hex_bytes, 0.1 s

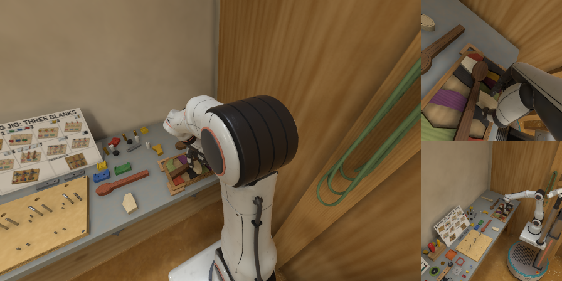R -65 622 531, -21 97 -11, 87 24 43, 19, tips 22 39 176, 21 95 178, 9 64 89, -14 60 79, -31 59 72. Base. Camera 672, 0 66 75, 100 0 0

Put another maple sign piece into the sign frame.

7FB809824800800800F7D800800800800800800800800800800800800800800800800800800
